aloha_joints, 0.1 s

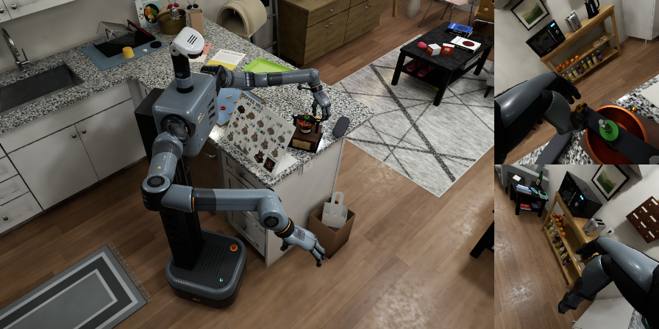R joints 52 93 -52 98 86 -51 20, 627 -446 398, 0 0 -100, 100 7 0, 96, tips 16 -13 122, 29 106 123, 6 107 124, -18 107 121. L joints 12 54 8 70 84 -75 -51, 534 531 189, -2 -12 -99, -83 55 -5, 44, tips 17 -16 124, 26 -77 124, 6 -77 124, -13 -40 66. Torso joints 924. Base. Camera 686 -1133 1494, -23 66 -71, 95 30 -2
[0.212, 0.934, 0.143, 1.229, 1.464, -1.303, -0.898, 0.46, 0.017, -0.016, 0.124, 0.026, -0.077, 0.124, 0.006, -0.077, 0.124, -0.013, -0.040, 0.066, 0.912, 1.617, -0.916, 1.707, 1.501, -0.888, 0.342, 1.00, 0.016, -0.013, 0.122, 0.029, 0.106, 0.123, 0.006, 0.107, 0.124, -0.018, 0.107, 0.121, 0.924, 0.000, 0.000, 0.000]

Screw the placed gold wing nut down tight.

[0.199, 0.933, 0.136, 1.265, 1.441, -1.282, -0.881, 0.46, 0.017, -0.017, 0.124, 0.026, -0.077, 0.124, 0.006, -0.077, 0.124, -0.013, -0.040, 0.067, 0.912, 1.618, -0.916, 1.707, 1.502, -0.887, 0.342, 1.00, 0.017, -0.012, 0.122, 0.029, 0.107, 0.123, 0.006, 0.107, 0.124, -0.018, 0.107, 0.121, 0.924, 0.000, 0.000, 0.000]
